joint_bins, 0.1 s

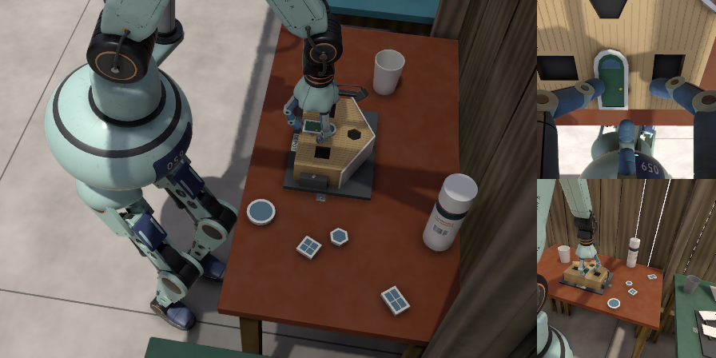R joints -24 15 127 -7 31 129, 327 152 906, 0 0 -100, -17 -99 0, 52, tips 0 -34 146, 30 18 146, -29 17 146. Torso joints 259. Base. Camera 671 -666 1968, -28 50 -82, 87 49 0

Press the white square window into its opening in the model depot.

139 128 126 132 129 109 95 128 127 128 128 128 128 128 128 128 128 128 128 128
